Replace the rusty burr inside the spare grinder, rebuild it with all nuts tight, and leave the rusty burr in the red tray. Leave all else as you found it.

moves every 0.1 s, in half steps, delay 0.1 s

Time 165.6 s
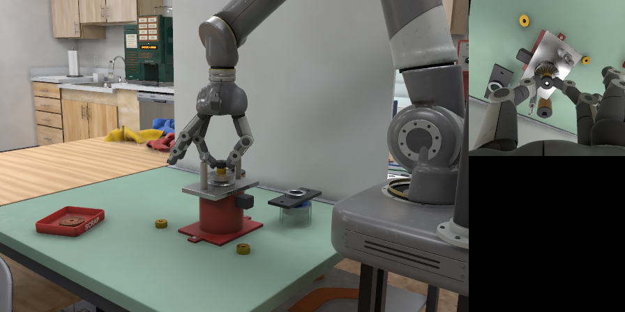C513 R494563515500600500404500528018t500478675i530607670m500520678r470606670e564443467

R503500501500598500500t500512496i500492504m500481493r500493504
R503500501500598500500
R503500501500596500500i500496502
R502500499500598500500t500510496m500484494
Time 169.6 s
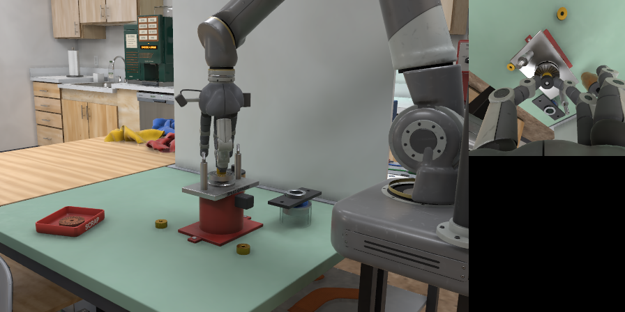C513 R494563516500600500495500600019t500478676i530600674m500520678r470596676e563443466

R504500498500544500500t500498500m500502500
R502500499500496500500t500497500m500503500
R500500500498448501500t500494500i500505497m500505500r500507497
R500500500498416501500t500495500i500513492r500514492
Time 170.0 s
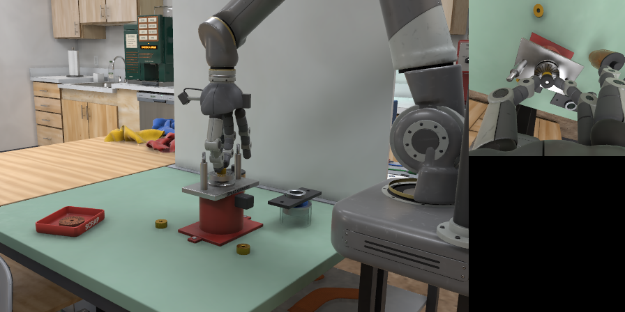C513 R494563515500600500529499596024t500476676i530603673m500523679r470598675e563443465

R500500500500406500500i500516488r500516490
R500500500500404500500i500514489r500516489
R500500500500404500500i500510492r500513491
R500500500500404500500i500507495r500510493
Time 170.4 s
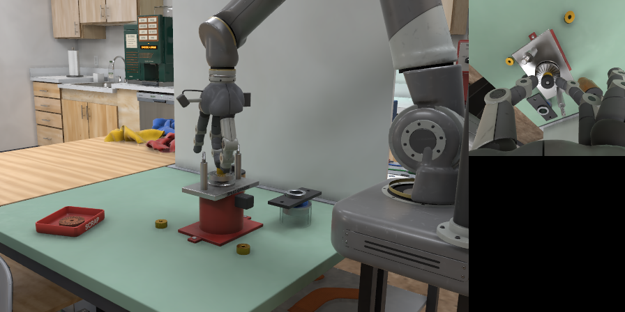C513 R494563515500600500462500593033t500471676i530617663m500527679r470614665e563443466

R500498500500404500500r500506495
R500498500500404500500i500501499
R501500502500404500500r500502498
R501500502500404500500t500502500m500497500
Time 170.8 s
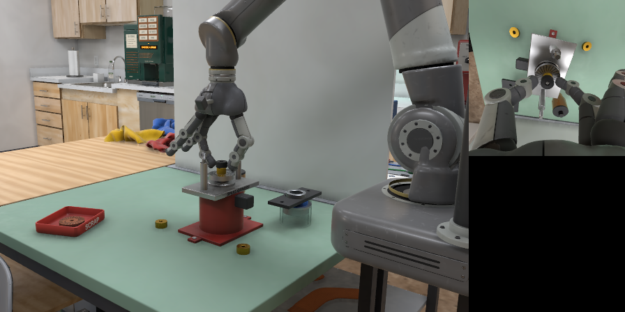C513 R494563515500600500410500543034t500471676i530623659m500527679r470623659e564443467

R500500500500406500500t500505500m500494500
R500500500500406500500
R500500500500430500500t500505500m500494499
R500500500500470500500t500501500m500497499
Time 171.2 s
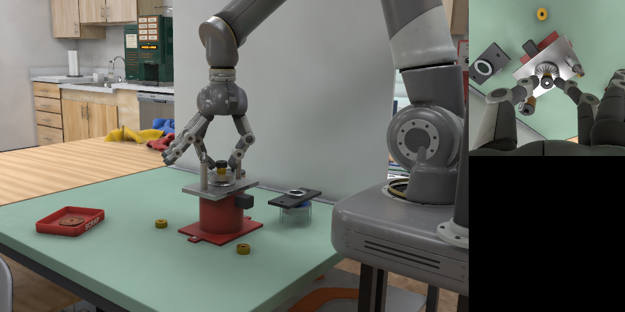C513 R494563515500600500404500471026t500474676i530622659m500523679r470622659e565443468

Rt500507497i500500499m500487495r500501499
R500500500500500500500t500515494i500497502m500475489r500497502
Rt500521491i500493505m500468485r500493505
Ri500493505r500492506
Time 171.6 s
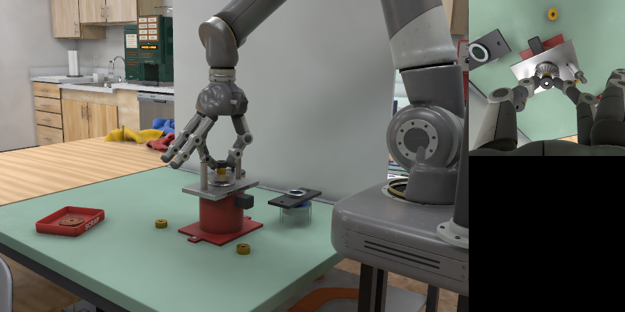C513 R494563515500600500409500458020t500477675i530619662m500520677r470620661e565443468

R503498501500526500500t500520492i500495503m500469486r500495504
R503498501500566500500i500499501m500470486r500498501
R502498499502592499500i500501499
R502498499500598500500t500518493m500470487r500499500
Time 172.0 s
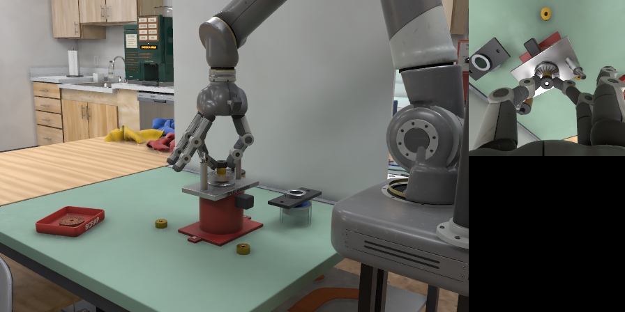C513 R494563515500600500402500480018t500478675i530606672m500519677r470609669e565443468

R503498501500598500500i500501499m500471487r500495503
R503498501500598500500t500517493i500497502r500493504
R503498501500598500500i500495503m500472487r500493504
R503498501500598500500t500516494m500473488r500495503
